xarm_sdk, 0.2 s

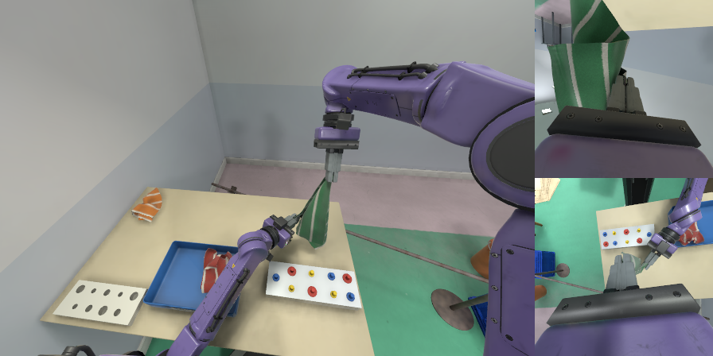R 474 -143 1218, -50 -1 -87, -1 100 0, 2. L 499 -76 977, 70 -65 -30, 68 74 0, 6. Base. Head 3 44. Camera 132 4 1536, 72 4 -70, 5 -100 0
right.set_servo_cartesian([474.2, -143.3, 1217.6, -179.9, -29.8, -179.6])
right.set_gripper_position(17)
left.set_servo_cartesian([499.1, -75.7, 976.9, -179.4, 72.3, 137.9])
left.set_gripper_position(54)
base.move(0.0, 0.0, 0.0)
head.move(3.1, 44.0)

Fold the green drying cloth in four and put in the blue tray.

right.set_servo_cartesian([477.7, -151.3, 1220.5, -179.9, -29.8, -171.1])
right.set_gripper_position(3)
left.set_servo_cartesian([499.2, -60.3, 991.4, -180.0, 69.1, 132.9])
left.set_gripper_position(43)
base.move(0.1, 0.0, 0.0)
